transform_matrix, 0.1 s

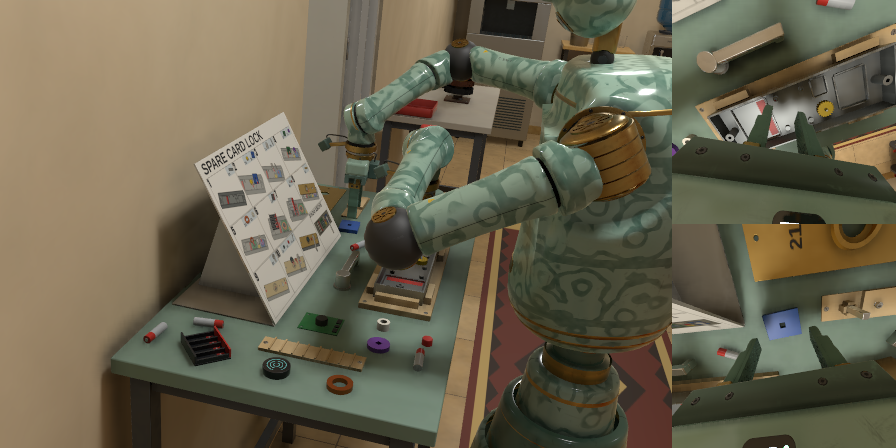R 509 -216 54, 1 -1 -100, 11 -99 1, 68. L 357 3 71, 10 -7 -99, -56 -83 0, 32. Base. Camera 208 1251 613, 21 -90 -37, -96 -26 8
right matrix: 0.994 0.107 0.014 0.509 0.108 -0.994 -0.005 -0.216 0.014 0.007 -1.000 0.054; gripper: 0.068
left matrix: 0.825 -0.556 0.102 0.357 -0.552 -0.831 -0.068 0.003 0.123 0.000 -0.992 0.071; gripper: 0.032
base: 0.000 0.000 0.000

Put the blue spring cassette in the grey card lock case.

right matrix: 0.994 0.107 0.014 0.508 0.108 -0.994 -0.005 -0.216 0.014 0.007 -1.000 0.050
left matrix: 0.806 -0.587 0.077 0.377 -0.585 -0.809 -0.053 0.049 0.094 -0.003 -0.996 0.074
